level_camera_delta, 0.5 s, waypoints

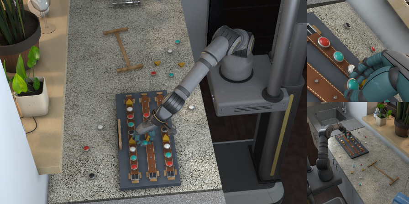R -70 1419 1159, 0 100 1, -100 0 -6, 18, tips 13 24 104, 20 54 105, 6 56 105. Base. Camera 1481, -2 72 69, 100 3 0

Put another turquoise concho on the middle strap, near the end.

R524515456499497500485t501512497i499494498m500494498 B500500500
